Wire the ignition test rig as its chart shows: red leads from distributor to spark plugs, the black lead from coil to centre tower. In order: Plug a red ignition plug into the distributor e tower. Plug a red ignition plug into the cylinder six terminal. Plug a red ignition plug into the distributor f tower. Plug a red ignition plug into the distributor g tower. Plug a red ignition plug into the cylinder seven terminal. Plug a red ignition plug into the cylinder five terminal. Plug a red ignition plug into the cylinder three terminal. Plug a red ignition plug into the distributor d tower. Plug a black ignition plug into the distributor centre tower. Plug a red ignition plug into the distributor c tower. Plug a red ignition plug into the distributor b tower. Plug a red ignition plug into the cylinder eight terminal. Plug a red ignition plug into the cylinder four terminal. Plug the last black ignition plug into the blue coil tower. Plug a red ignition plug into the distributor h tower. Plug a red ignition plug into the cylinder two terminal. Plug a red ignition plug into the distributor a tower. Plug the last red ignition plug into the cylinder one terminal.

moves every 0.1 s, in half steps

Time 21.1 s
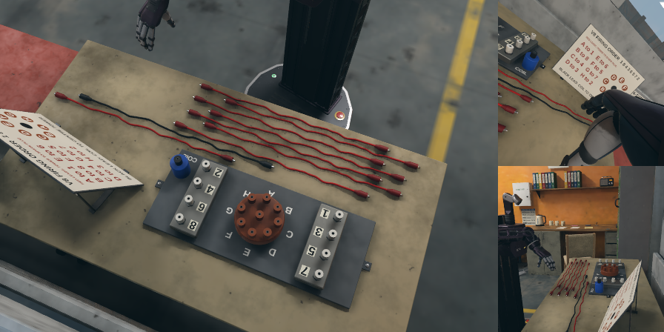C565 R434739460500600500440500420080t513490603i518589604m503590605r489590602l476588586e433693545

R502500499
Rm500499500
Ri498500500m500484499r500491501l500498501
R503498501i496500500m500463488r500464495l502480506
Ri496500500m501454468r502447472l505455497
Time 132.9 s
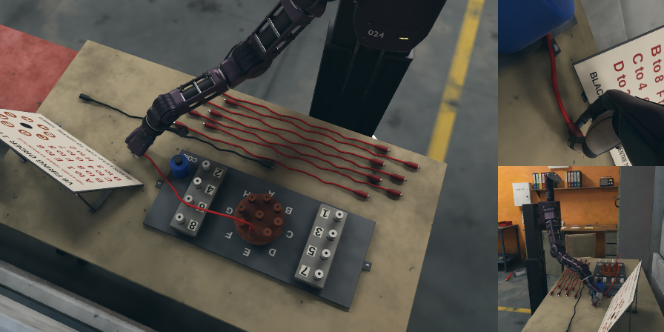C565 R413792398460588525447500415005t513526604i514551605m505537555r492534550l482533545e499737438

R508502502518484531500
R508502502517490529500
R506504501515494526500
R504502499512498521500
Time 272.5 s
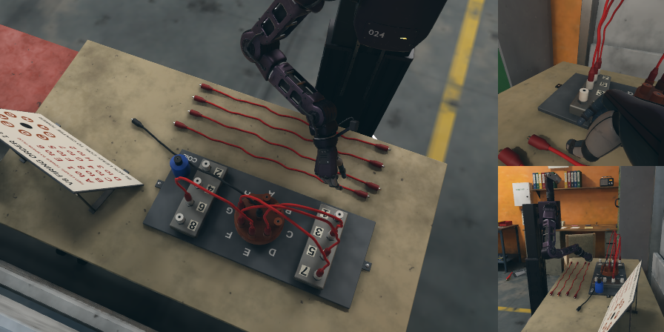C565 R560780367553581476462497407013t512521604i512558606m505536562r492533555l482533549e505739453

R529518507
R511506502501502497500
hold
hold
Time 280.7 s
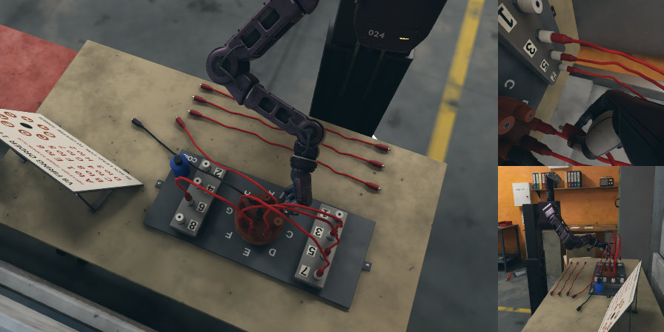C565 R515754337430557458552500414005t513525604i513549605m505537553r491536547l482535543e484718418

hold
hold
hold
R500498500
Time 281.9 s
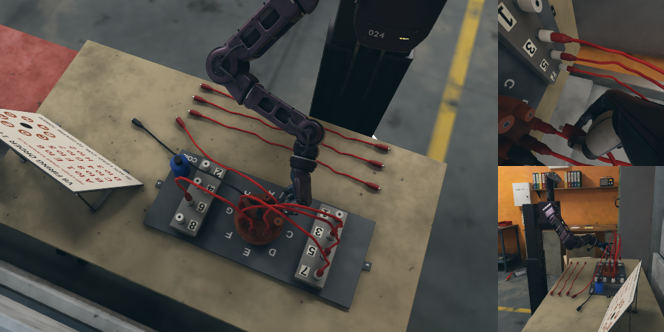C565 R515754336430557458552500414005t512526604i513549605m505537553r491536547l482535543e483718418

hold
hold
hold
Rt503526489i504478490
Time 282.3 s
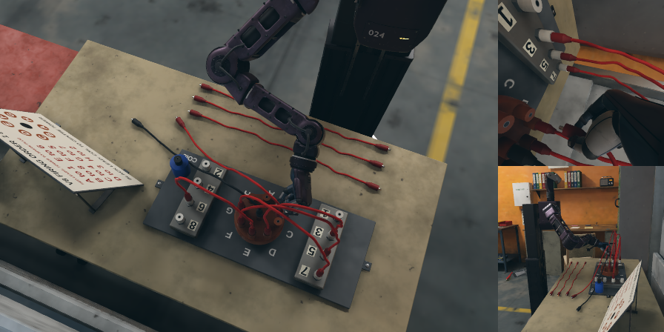C565 R515754336430557458552500414005t512526604i513549605m505537553r491536547l482535543e483718418

hold
hold
hold
hold
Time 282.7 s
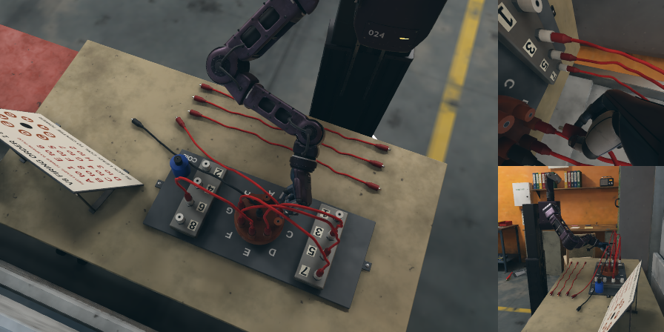C565 R515754336430557458552500414004t512527604i514550605m505537553r491536547l482535543e483718418

hold
hold
hold
Rt505525489i504476488
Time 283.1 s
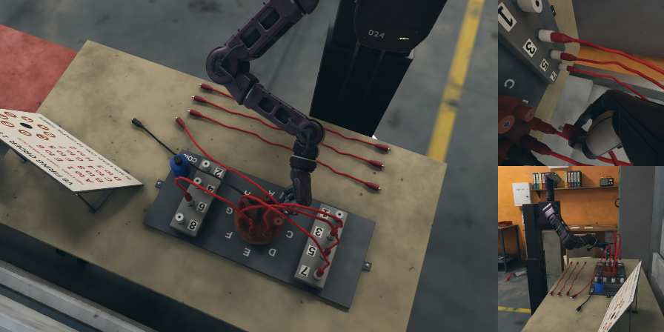C565 R515754336430557458552500414004t512527604i514550605m505537553r491536547l482535543e483718418

hold
hold
hold
hold
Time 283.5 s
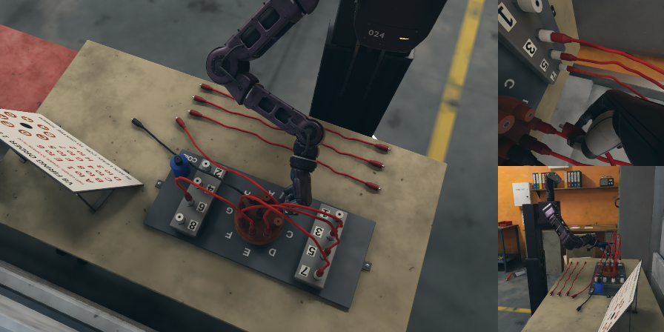C565 R515754336430557458552500414004t514526604i513550605m505537553r491536547l482535543e483718418

hold
hold
hold
hold
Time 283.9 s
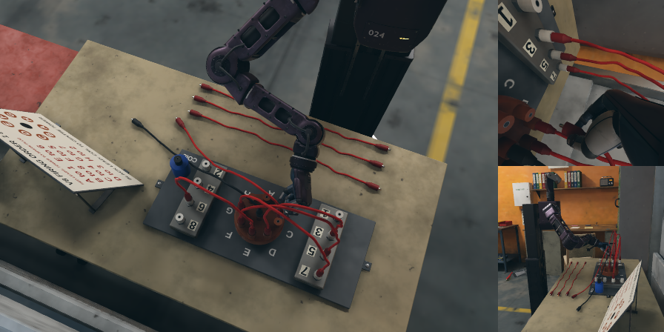C565 R515754336430557458552500414004t514526604i513550605m505537553r491536547l482535543e483718418

hold
hold
Rt501525489
hold
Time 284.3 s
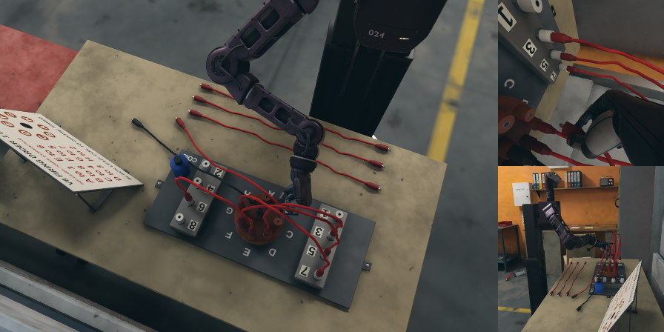C565 R515754336430557458552500414004t515527604i513550605m505537553r491536547l482535543e483718418

hold
hold
hold
hold
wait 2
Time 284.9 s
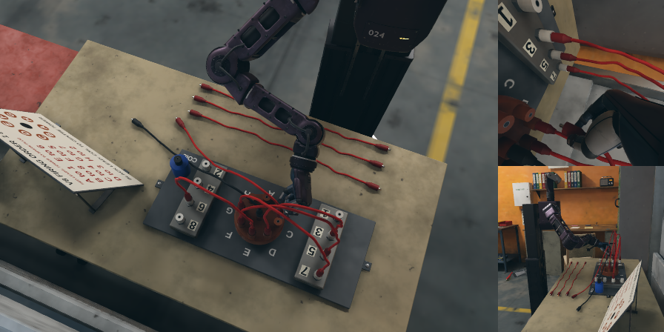C565 R515754336430557458552500414004t514527604i513550605m505537553r491536547l482535543e483718418

hold
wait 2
Rt500525489
hold
hold
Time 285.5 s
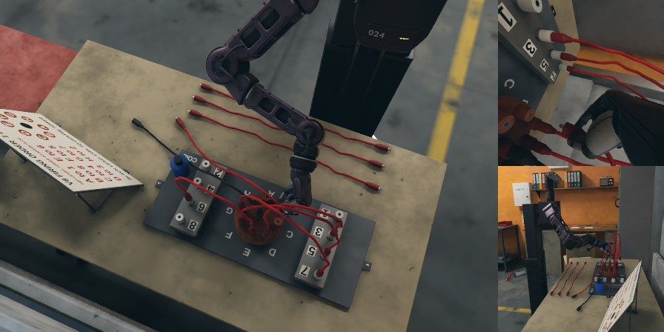C565 R515754336430557458552500414004t513527604i513550605m505537553r491536547l482535543e483718418

hold
hold
hold
hold
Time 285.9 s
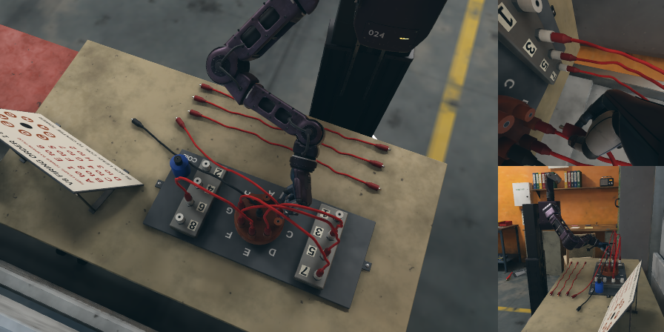C565 R515754336430557458552500414004t512527604i513550605m505537553r491536547l482535543e483718418

hold
hold
hold
hold
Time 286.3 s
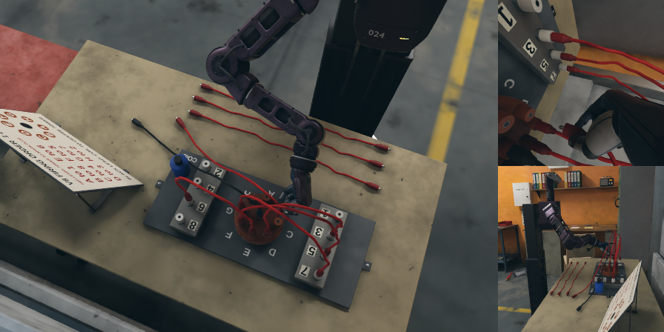C565 R515754336430557458552500414004t512527604i513550605m505537553r491536547l482535543e483718418

hold
hold
hold
hold
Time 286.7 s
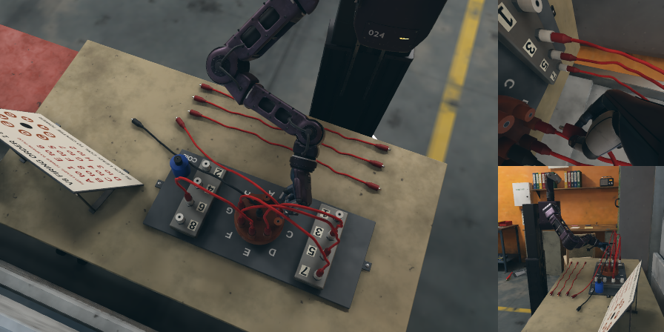C565 R515754336430557458552500414004t512527604i513550605m505537553r491536547l482535543e483718418

hold
hold
hold
hold
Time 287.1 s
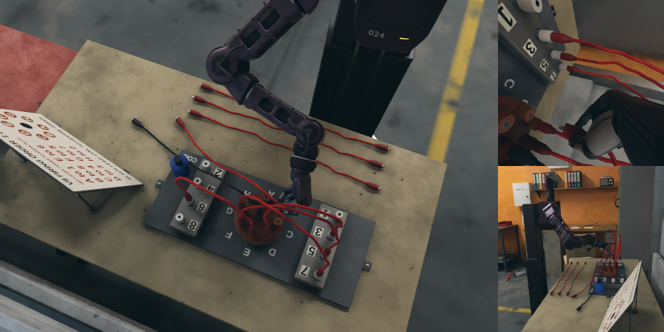C565 R515754336430557458552500414004t511527604i513550605m505537553r491536547l482535543e483718418

hold
Rt504524489
hold
hold
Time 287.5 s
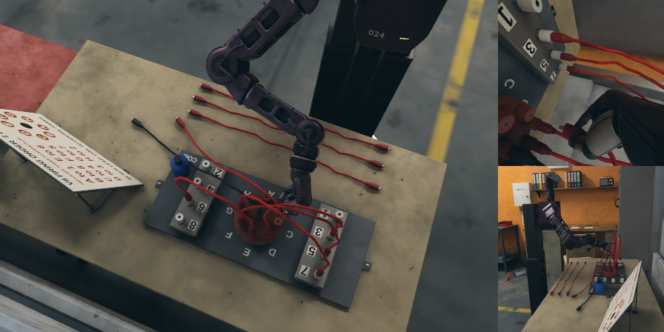C565 R515754336430557458552500414004t512527604i513550605m505537553r491536547l482535543e483718418

hold
hold
hold
hold
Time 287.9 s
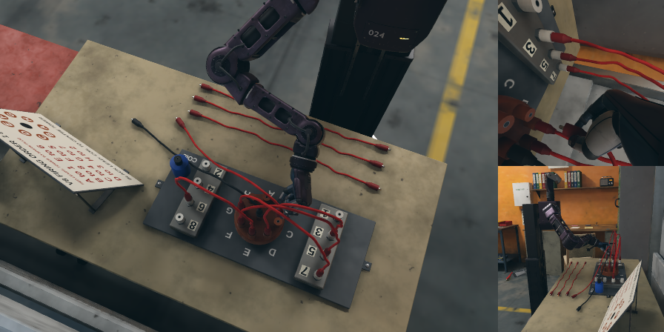C565 R515754336430557458552500414004t512527603i513550605m505537553r491536547l482535543e483718418

hold
hold
hold
hold
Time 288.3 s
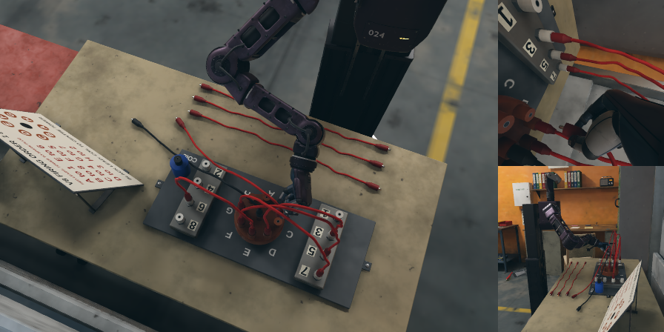C565 R515754336430557458552500414004t512527603i513550605m505537553r491536547l482535543e483718418

hold
R503506501
R503516501501500497500
R504526502499500496500
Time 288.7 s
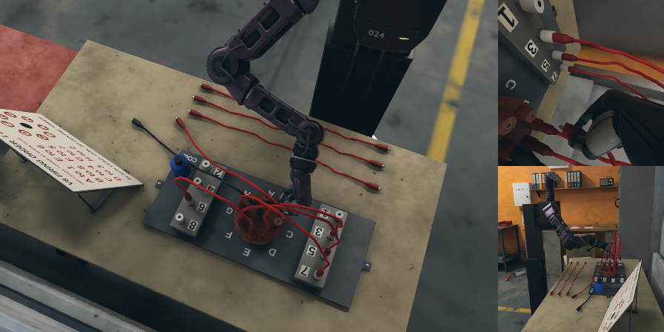C565 R515755336430558458552500414004t512527603i513550605m505537553r491536547l482535543e484719418

R502532503499500496500
R501538502
R503536501499500498500e507508503
R503532501499500498500
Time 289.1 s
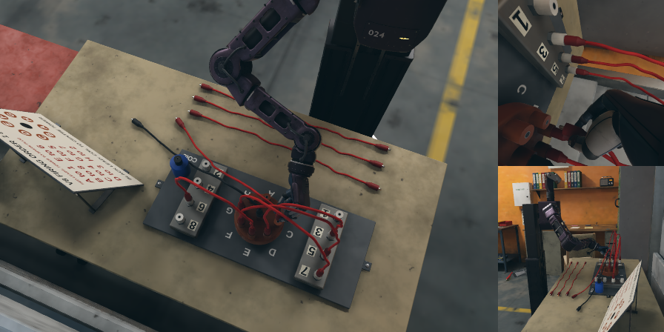C565 R515763337431559458552499414004t512527603i513550605m505537553r491536547l482535543e485721420

R503526501
R503520501
R501514502
R501508502
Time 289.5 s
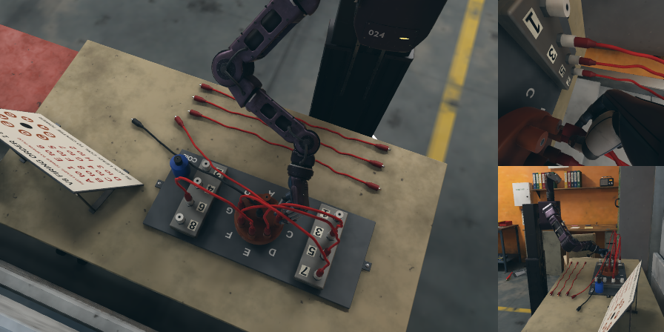C565 R515767337432560458551498414004t512527603i513550605m505537553r491536547l482535543e486722420

hold
hold
hold
R502504499502500499500t506530485i507470483
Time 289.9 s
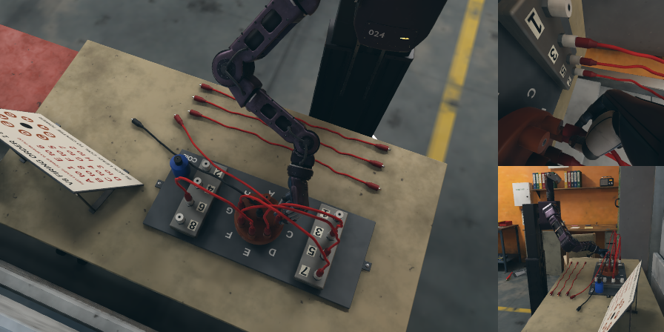C565 R515767337432560458552498414004t512527603i513550605m505537553r491536547l482535543e486722420

R500508500503500498500t506532483i507469481
R498514501i507468481
R496518505
R494524506
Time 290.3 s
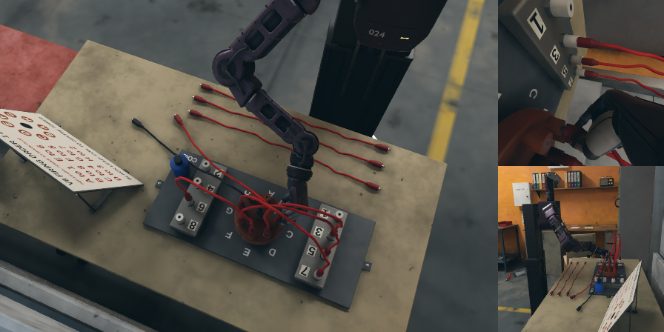C565 R515769337432560458552498414003t511528603i513550605m505537553r491536547l482535543e487723420

R493528507
R493530507
R493522507
R492522506t508529485i508465479
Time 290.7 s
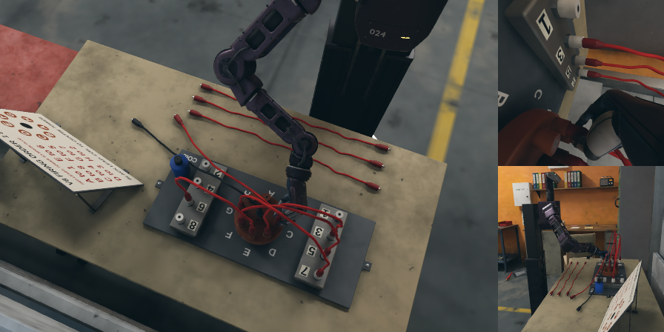C565 R515771338432560457552497415002t508530602i513552606m505537553r491536547l482535543e487723421

hold
hold
hold
R491512501
R490510499
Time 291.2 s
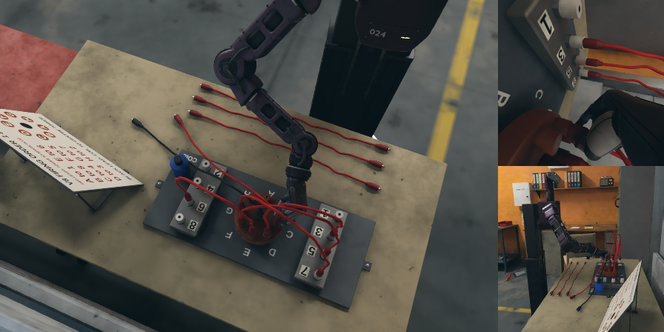C565 R515771338433560457552497415002t507530602i513553606m505537553r491536547l482535543e487723421

R490516499
R490524499
hold
hold
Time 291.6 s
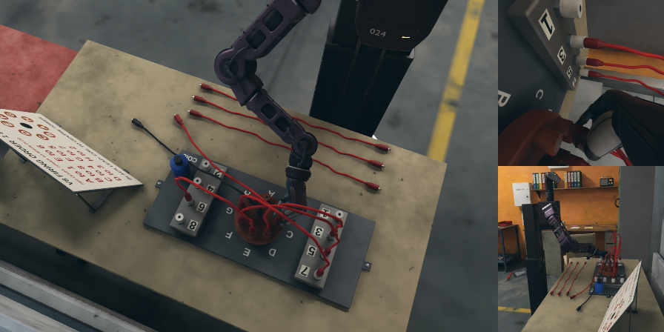C565 R515771338433560457552497415002t507530602i513553606m505537553r491536547l482535543e487724421

hold
R496510498t505515495i504480492
R502500496t500501500i500499500
R503500498t500498500i499502500
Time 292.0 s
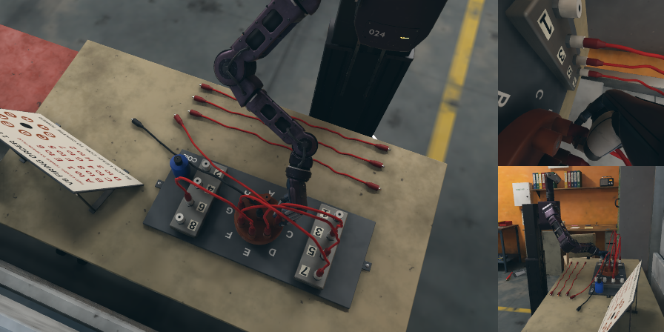C565 R515771337432561458551498414004t507528602i514554606m505537553r491536547l482535543e487724421

R503500498t500497500i499504500
R503490498t502495500i499505499m500500502r500500501l500500501
R505482497t504493501i499503499m500498503r501498503l501498502
R503480498t504495502m500500505r500499505l500498504
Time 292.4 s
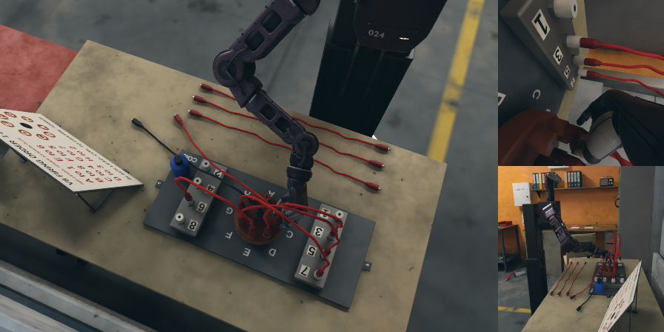C565 R515769337432561458552499414012t510522603i512558605m505536555r492534549l482533544e487723421

R502484499t503498502i500499500m500500505r500499503l500499503
R502490499t502500501m500500505r500500502l500500502
Rm500500504r500500502l501500501
Rm500500502l501500501
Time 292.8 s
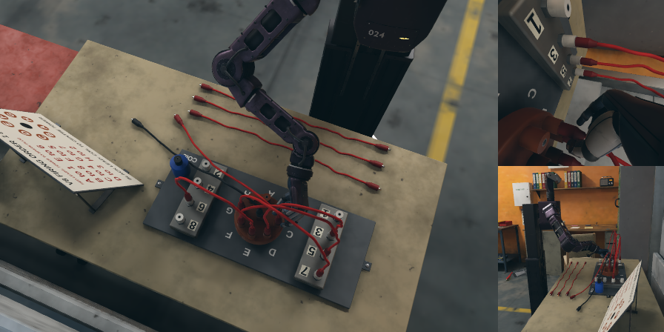C565 R515768337432561458552499414013t512521604i513558605m506536561r492534552l482533547e486722420

Rm500500501r500500502l500500501
Rm500500501r500500502l500500501
Rl500500501
Rl500500501
Rr500500501l500500502
hold
R504496502
R511494505
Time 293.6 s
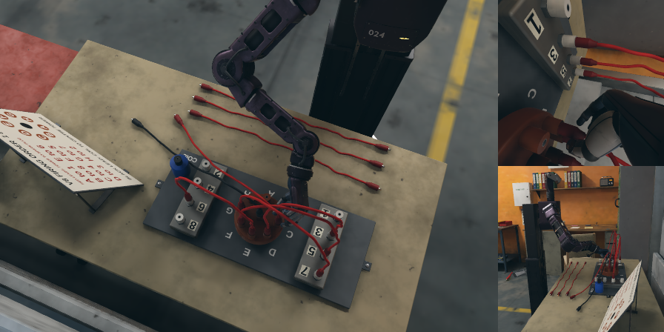C565 R515767337432561458552499414013t512521604i513557605m506536562r492534556l482533550e487722420

R518490509
R526484514e501500494
R535480520501502497500
R544476526499504491500
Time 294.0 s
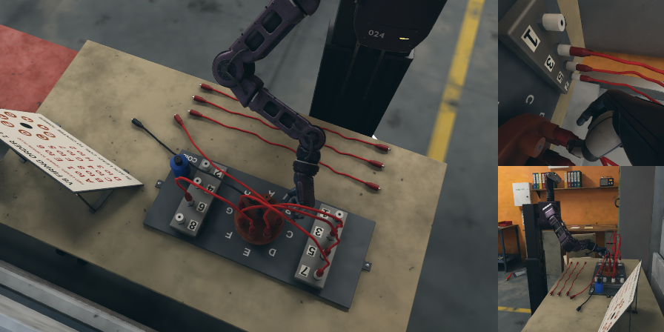C565 R520765340433561459551498414013t512521604i513557605m506536562r492534556l482533550e487723420

R557478539497508481500
R571484552497512466500e526534528
R582498565496518450500e546558561
R587514576495524438500e571576599
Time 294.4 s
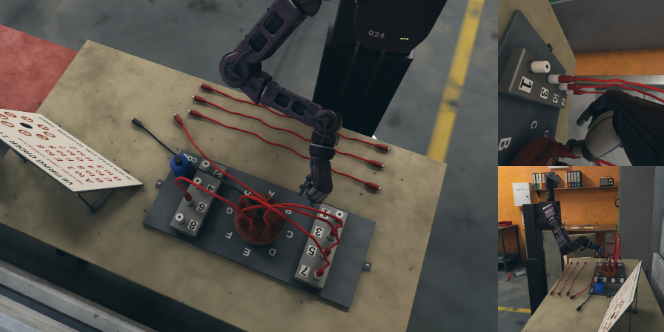C565 R533762350445575462542486411013t512521604i513557605m506536562r492534556l482533550e492730426

R582526583497526435500e584572622
R578532585499528433500e573550617
R576534584502526434500
R573536581504524437500
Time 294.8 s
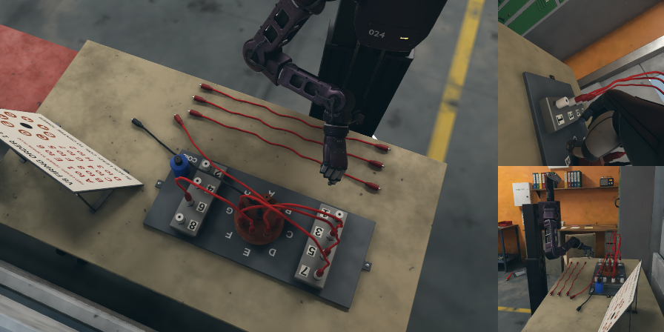C565 R550768367479593470515472405013t512521604i513557605m506536562r492534556l482533550e506741448

R572534579505524439500
R572534579507524438500
R573534581509524434500
R574534585511524430500e533478589
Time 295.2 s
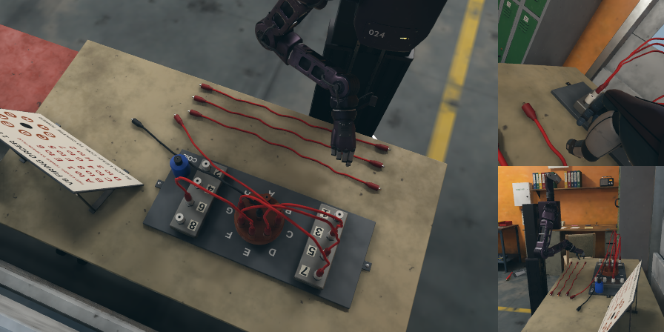C565 R566775384517595475487477404013t512521604i513557605m506536562r492534556l482533550e515740467

R571530585512524432500e531474583
R567526578512520439500
R558522565510514455500
R547516548506510469500
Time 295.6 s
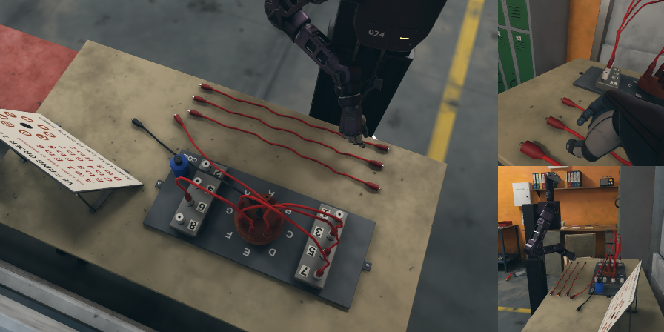C565 R580780400551583478467495406013t512521604i513557605m506536562r492534556l482533550e521735483

R532510529503506483500
hold
hold
R501500497502500499500
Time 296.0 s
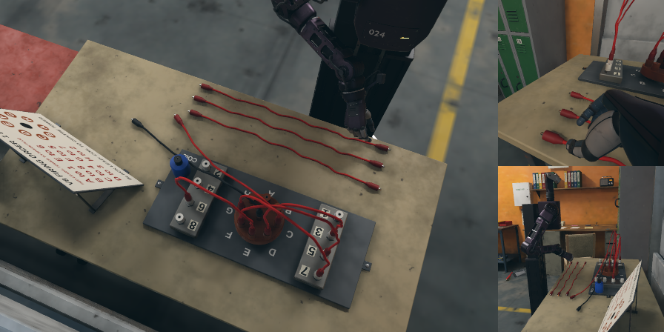C565 R584781405557579478464499407013t512521604i513557605m506536562r492534556l482533550e525733487

hold
hold
R516508492t500498500i500502500
R530518484
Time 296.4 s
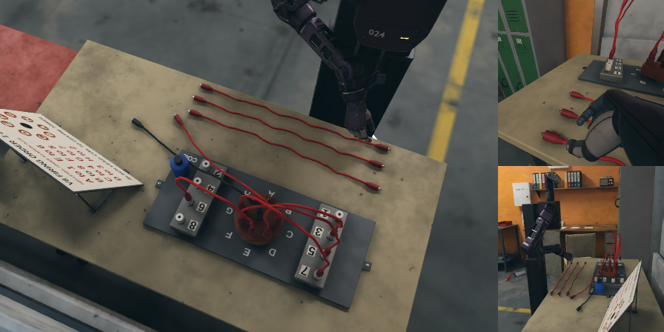C565 R585782404557579478464500407013t512521604i513558605m506536562r492534556l482533550e525734486

R540528481499500503500
R542534479
R533536485e533516478
R524534489e514514478
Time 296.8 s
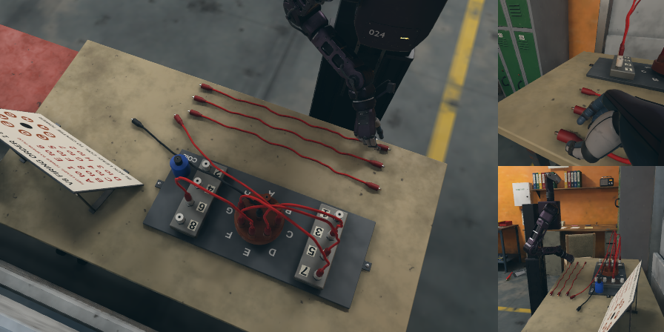C565 R592788401556580478464499407016t512519604i513559605m506536562r492534556l482533550e534737483

R513528494
R507520496
R503512498
hold
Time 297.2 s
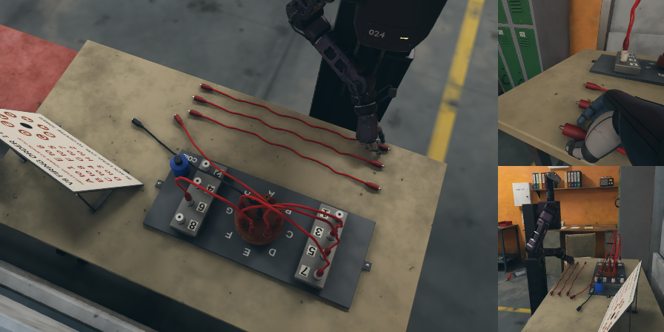C565 R594793400557579478464499407016t512519604i513559605m506536562r492534556l482533550e536739481

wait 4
R501500497
hold
hold
hold
Rt501505500i500495500
hold
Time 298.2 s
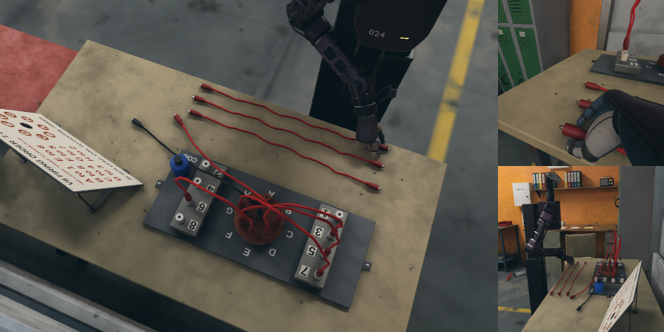C565 R594793400556580478464499407012t512522604i513557606m506536562r492534556l482533550e536739481

Ri500494500
Rt500503500i500494500
Rt500503500i501494500
Rt500503500i501494500
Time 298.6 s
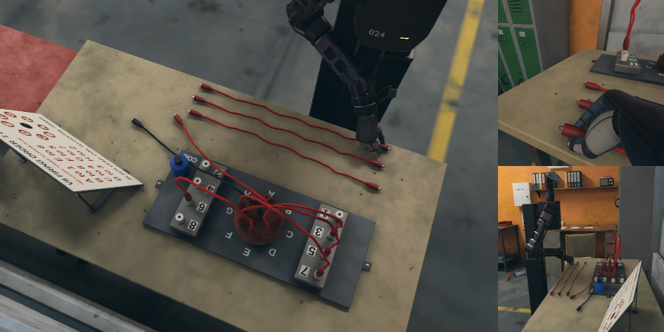C565 R594793400556580478464499407006t513525604i513551606m506536562r492534556l482533550e536739481

Rt500504499i501494498
Rt501515495i502485493m500500498r500500498l501500498
Rt502524490i504477488m500500497
Rt503526489i505476488r500500497l501500498
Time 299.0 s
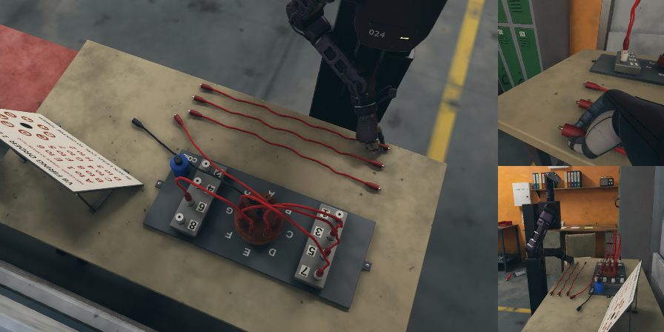C565 R594793400556580478464499407004t513526604i514549605m506536560r492534554l482533549e536739481

R499496498t503526489m500500497l501500498
R499490498r500500498
R499476496499498506500m500500497r500500498l500500498
R496458491496492512500r500500498l500500498
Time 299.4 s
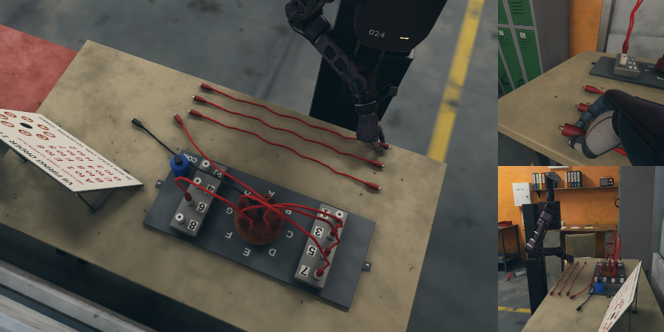C565 R594789400555581478465498406004t513526604i513549605m506537557r492534551l483533546e535738481

R484448484492486520500
R469448472490480528500m500500497r500500498l500500498
R457456464487478535500e442512457
R446464455486474541500
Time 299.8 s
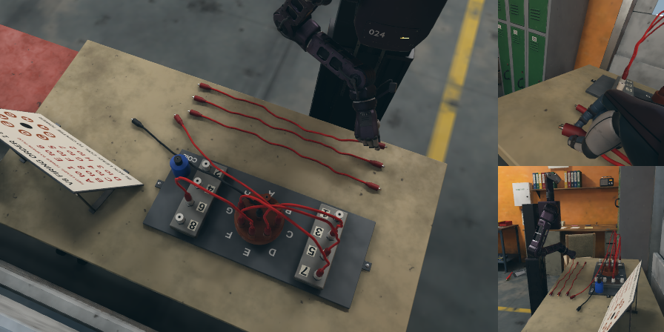C565 R586780394540589477480484403004t513526604i513549605m506537554r492534549l482533544e527740476

R441472451486474543500t504525489m500501499r500501498l500501499
R438476450486472543500
R438480450487472545500
R437482448485472546500
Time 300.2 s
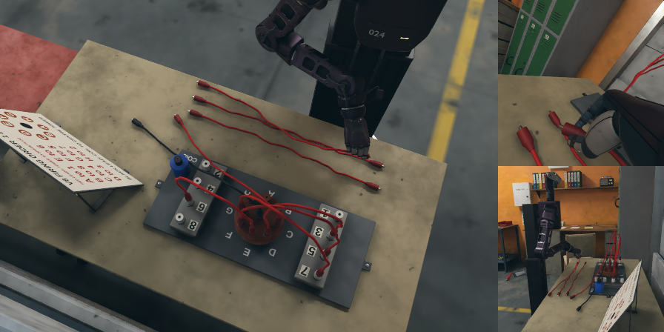C565 R574775385519595474503473404004t513526604i513549605m506538553r492535548l482534543e514741464

R436482447485474546500
R436484447487474545500m500500499r499501499l500501499
R436482447488474547500
R434482448488474547500e437472441
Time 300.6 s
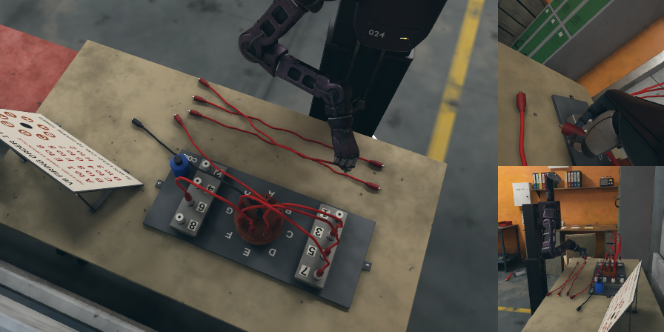C565 R559771373491593464533469411004t514526604i513549605m506538553r491535547l482535543e502738452

R431482447488474547500
R428482447488474547500
R429480448488474547500
R425478449488476547500
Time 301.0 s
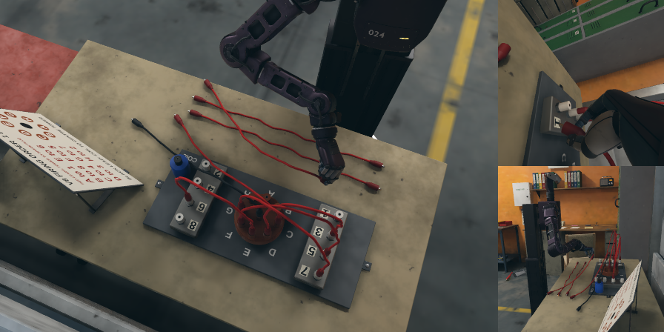C565 R543767362470583452558476422004t515526604i513549605m506538552r491535547l482535542e490731442

R421472450488476547500
R415466449489476548500
R416462453491478544500t500525489r500501500
R417460459492482539500
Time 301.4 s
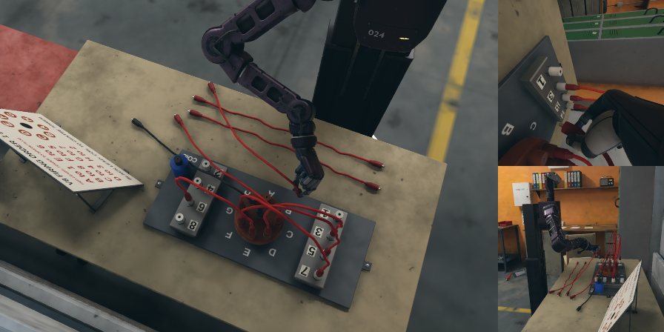C565 R525760351455566441575492434004t515526604i513549605m506538552r491536547l482535542e480720436

R428462468494486531500
R442468478494488523500
R463478488496492515500
R485490496
